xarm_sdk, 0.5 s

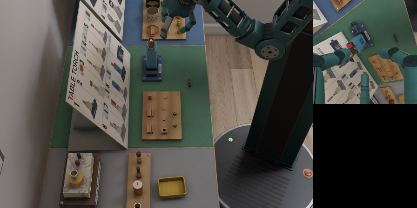R 142 -415 223, 4 -23 -97, 52 84 -18, 62, tips 0 -39 152, 33 19 152, -34 20 153. Base. Camera 1082 65 1209, -52 -30 -80, -48 88 -1
arm.set_servo_cartesian([142.3, -415.2, 222.6, -169.5, 8.6, 149.9])
arm.set_gripper_position(354)
arm.move_thumb(0.0, -39.0, 152.0)
arm.move_index(33.4, 19.3, 152.2)
arm.move_middle(-34.3, 19.8, 152.6)
base.move(0.0, 0.0, 0.0)

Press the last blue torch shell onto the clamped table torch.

arm.set_servo_cartesian([141.0, -409.6, 224.5, -168.5, 9.5, 150.1])
arm.set_gripper_position(352)
arm.move_index(33.8, 19.2, 152.3)
arm.move_middle(-34.8, 20.2, 152.6)
base.move(0.2, 0.0, 0.0)
